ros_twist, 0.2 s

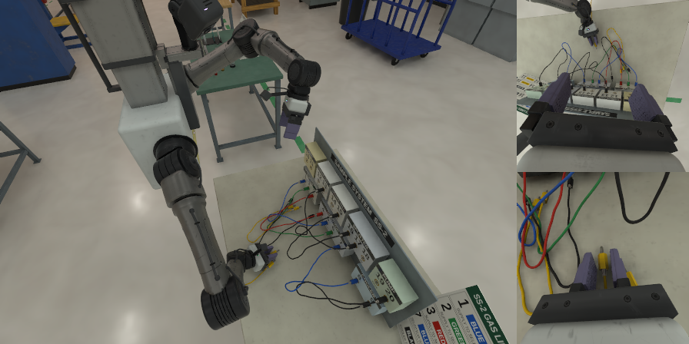R 280 -340 23, 86 19 -47, 21 -98 0, 25. L 401 -165 524, -34 -21 -92, 17 94 -28, 94. Base. Camera 175 -768 1033, 13 66 -74, 96 -26 -6

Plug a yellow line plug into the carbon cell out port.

right_twist: {linear: {x: -0.002, y: 0.002, z: -0.001}, angular: {x: 0.00, y: 0.00, z: 0.00}}
right_gripper: {position: 0.000}
left_twist: {linear: {x: 0.000, y: 0.000, z: 0.000}, angular: {x: 0.00, y: 0.00, z: 0.00}}
left_gripper: {position: 0.094}
cmd_vel: {linear: {x: 0.000, y: 0.000}, angular: {z: 0.00}}
